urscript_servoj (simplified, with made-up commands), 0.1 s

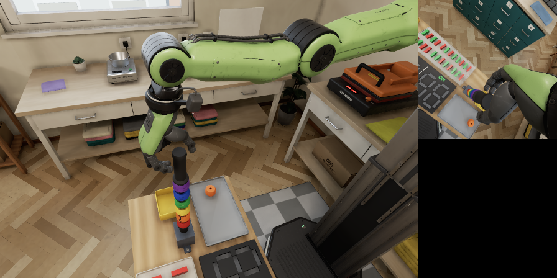R joints 77 1 21 -92 -3, 685 -164 423, -50 -3 -87, 86 3 -50, 49, tips 15 14 125, 24 79 125, 7 79 125, -10 40 66. Torso joints 927. Base. Camera 772 172 815, -31 -65 -69, -92 38 5
servoj([1.3504, 0.0116, 0.3741, -1.6039, -0.0531])
rq_move(124)
set_thumb([0.015, 0.014, 0.125])
set_index([0.024, 0.079, 0.125])
set_middle([0.007, 0.079, 0.125])
set_ring([-0.010, 0.040, 0.066])
set_torso([0.927])
set_base([0.000, 0.000, 0.0000])

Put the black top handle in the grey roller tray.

servoj([1.3430, 0.0354, 0.3876, -1.6524, 0.4318])
rq_move(125)
set_base([0.000, 0.000, 0.0006])
